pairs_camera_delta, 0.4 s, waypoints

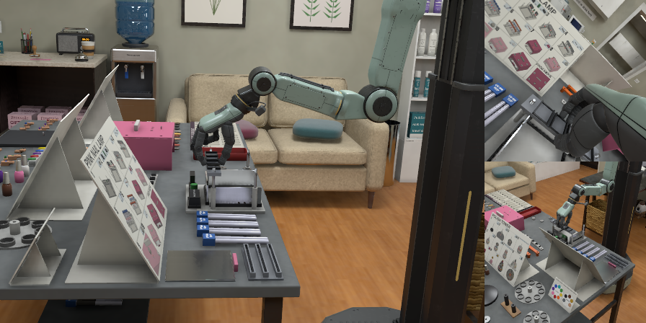R -84 -7 1650, -8 93 36, -99 -4 -12, 32, tips 20 31 149, 31 82 149, 8 82 150, -14 52 68. Base. Camera 577, 4 -96 -27

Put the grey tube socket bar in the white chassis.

position x=+0 y=+7 z=+2 rotation rx=-0.1 ry=+0.0 rz=+0.0 grip=-15 thumb thumb_x=+0 thumb_y=+12 thumb_z=-3 index index_x=-1 index_y=-7 index_z=-2 middle middle_x=+0 middle_y=-6 middle_z=-3 ring ring_x=+0 ring_y=+0 ring_z=+0 | base forward=+0 left=+0 turn_left=+0.0
